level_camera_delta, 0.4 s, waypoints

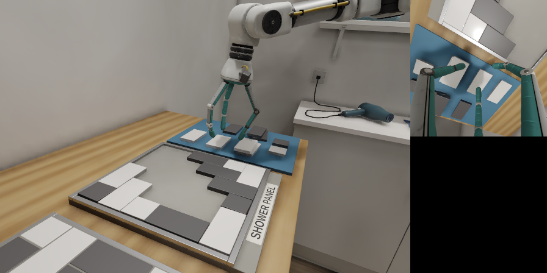R 80 233 662, -6 100 2, -91 -7 40, 77, tips 0 -44 200, 39 23 200, -39 22 200. Base. Camera 303, 3 36 93, 100 -8 0

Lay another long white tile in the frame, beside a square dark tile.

R559515527498500493501t500500500i500500500m500500500 B500500500
